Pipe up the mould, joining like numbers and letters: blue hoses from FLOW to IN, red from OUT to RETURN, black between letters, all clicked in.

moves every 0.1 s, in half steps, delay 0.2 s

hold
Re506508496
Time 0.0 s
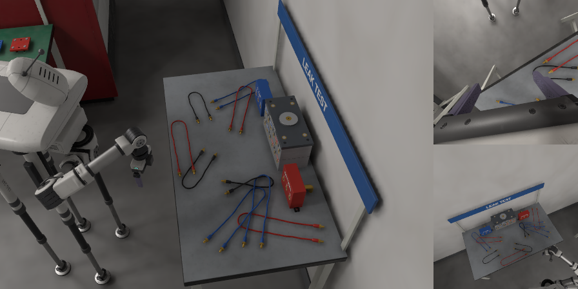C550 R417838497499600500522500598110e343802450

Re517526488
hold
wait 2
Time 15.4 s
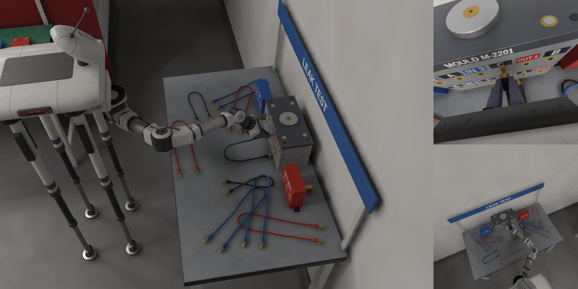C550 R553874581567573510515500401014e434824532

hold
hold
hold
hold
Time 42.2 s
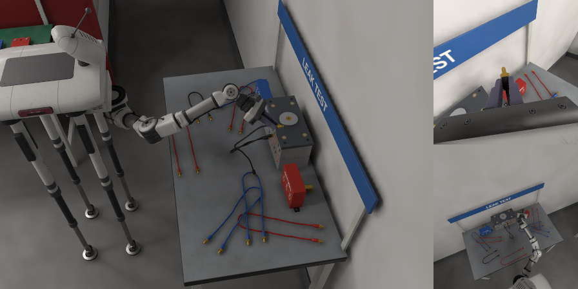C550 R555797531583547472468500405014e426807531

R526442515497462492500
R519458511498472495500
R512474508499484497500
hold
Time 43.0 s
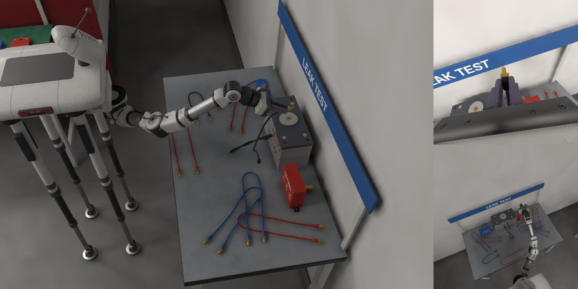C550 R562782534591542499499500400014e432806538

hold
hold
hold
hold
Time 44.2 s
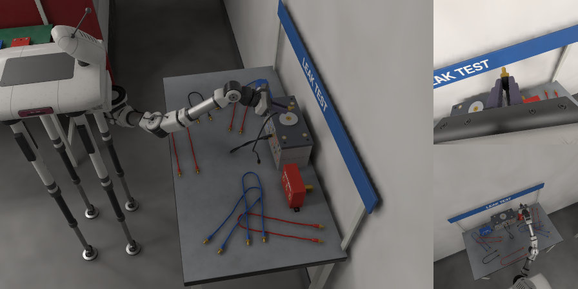C550 R562782535591542499499500400014e432806538

hold
hold
hold
hold
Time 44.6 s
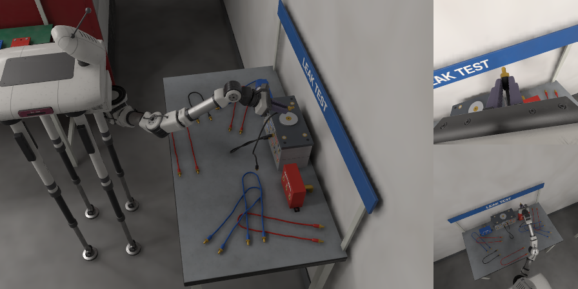C550 R562782535591542499499500400014e432806538

hold
hold
hold
hold
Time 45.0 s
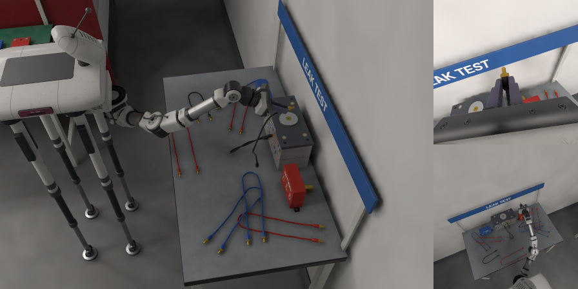C550 R562782535591542499499500400014e432806538

hold
hold
hold
hold
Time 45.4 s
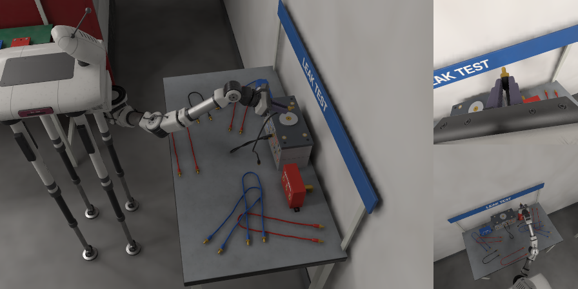C550 R562782535591542499499500400014e432806538

hold
hold
hold
hold
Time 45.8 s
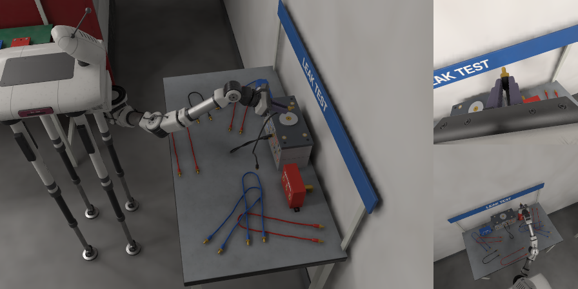C550 R562782535591542499499500400014e432806538

hold
hold
hold
hold
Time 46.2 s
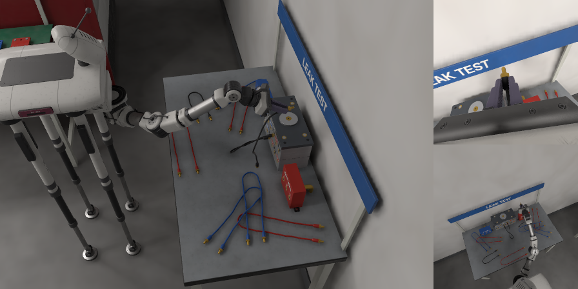C550 R562782535591542499499500400014e432806538

hold
hold
hold
hold
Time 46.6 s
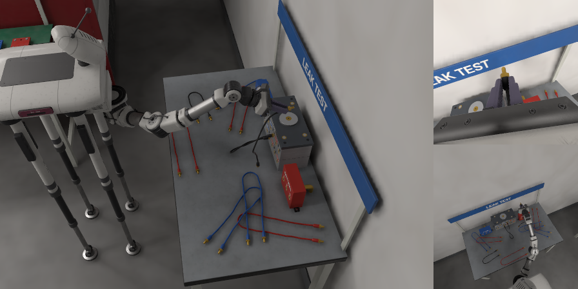C550 R562782535591542499499500400014e432806538

hold
hold
R491500522500498500500
R480500550
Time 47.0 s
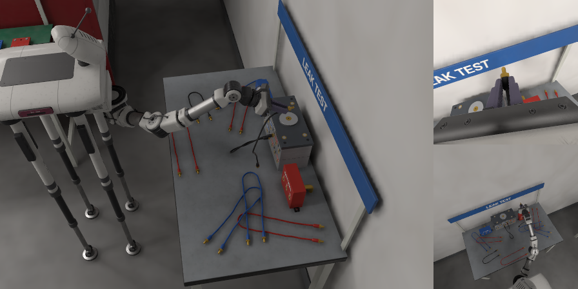C550 R562782535591542499499500400014e432806538

R470502576500498500500
R463504595499496502500
R460508605501494503500
R461514608500494504500
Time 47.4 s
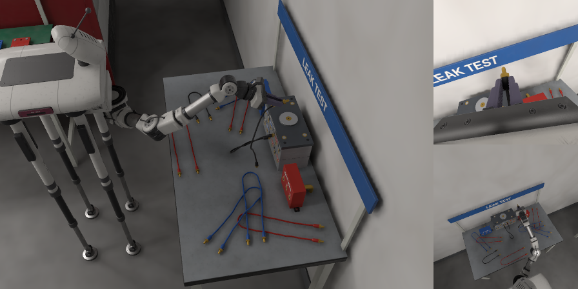C550 R556783550591542501501499400014e427806533

R462536602500496509500
R465558594501494512500
R473584574499494515500
R481604553499494520500
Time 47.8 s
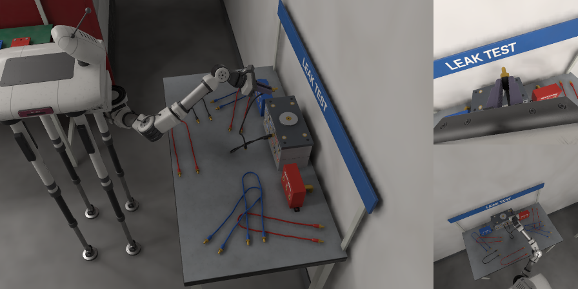C550 R547790572588546504505500400014e425805531

R484614541499496520500
R487616536499496520500
R487614536498496521500
R486616538498496521500
